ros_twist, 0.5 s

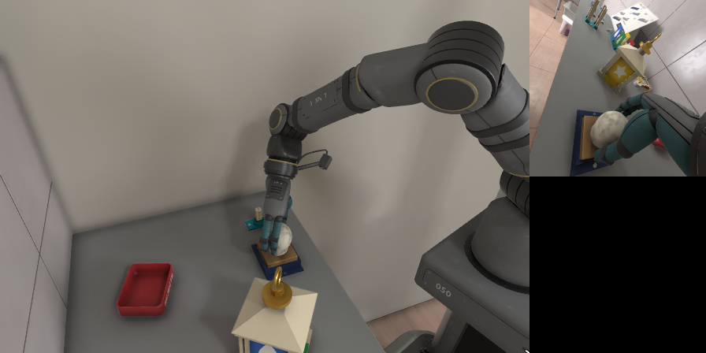R 340 -303 65, 0 0 -100, 83 56 0, 65, tips 12 0 104, 18 78 105, 3 78 105. Base. Camera 672 115 580, -48 -66 -58, -81 59 -1

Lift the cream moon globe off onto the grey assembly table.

twist: {linear: {x: 0.003, y: 0.000, z: 0.000}, angular: {x: 0.00, y: -0.01, z: -1.94}}
gripper: {position: 0.066}
thumb: {thumb_x: 0.000, thumb_y: 0.000, thumb_z: 0.000}
index: {index_x: 0.000, index_y: 0.000, index_z: 0.000}
middle: {middle_x: 0.000, middle_y: 0.000, middle_z: 0.000}
cmd_vel: {linear: {x: 0.000, y: 0.000}, angular: {z: 0.000}}
